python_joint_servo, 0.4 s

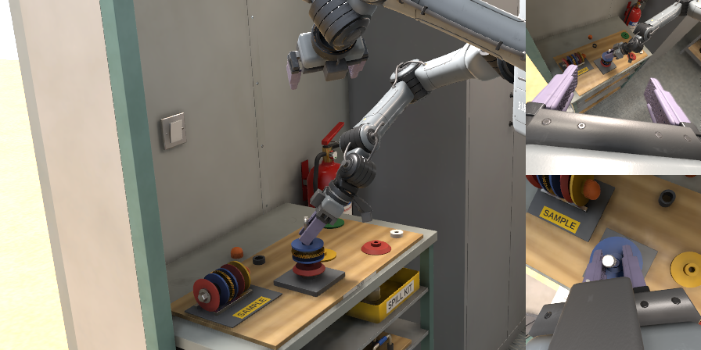R joints 48 65 -78 113 -31 -51 115, 514 -324 136, 62 -10 -78, -16 -99 0, 27. L joints 110 46 -80 85 -64 51 -110, 537 119 613, -3 -84 -54, -100 -2 9, 94. Torso joints 758. Base. Camera 773 1343 835, -9 -95 -30, -99 12 -7
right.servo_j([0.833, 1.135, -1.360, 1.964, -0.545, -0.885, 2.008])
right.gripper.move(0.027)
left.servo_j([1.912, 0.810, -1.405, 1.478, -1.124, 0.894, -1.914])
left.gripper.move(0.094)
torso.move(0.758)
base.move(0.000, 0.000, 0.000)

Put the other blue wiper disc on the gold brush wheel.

right.gripper.move(0.053)
